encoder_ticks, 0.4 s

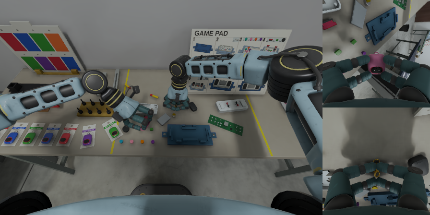R joints 92 15 -117 74 109 -69 150, 485 -66 775, -17 2 -99, -13 -99 0, 0, tips 18 -6 108, 19 7 108, -19 6 109, -19 -6 109. L joints 66 55 -80 118 113 -63 116, 340 49 877, -30 -64 -71, -30 -64 71, 22, tips 18 19 107, 19 -19 107, -19 -17 106, -19 17 106. Torso joints 636. Base. Head 0 56. Camera 124 1 1323, 56 0 -83, 0 -100 0
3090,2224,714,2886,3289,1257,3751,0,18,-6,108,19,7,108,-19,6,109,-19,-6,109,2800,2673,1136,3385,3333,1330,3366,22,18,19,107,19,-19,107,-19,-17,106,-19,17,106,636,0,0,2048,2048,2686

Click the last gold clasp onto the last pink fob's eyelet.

3090,2224,714,2886,3289,1257,3751,0,18,-4,107,19,4,107,-19,3,107,-19,-2,107,2800,2673,1136,3385,3333,1330,3366,7,18,9,99,19,-2,94,-19,-2,95,-19,3,95,635,0,0,2048,2047,2685
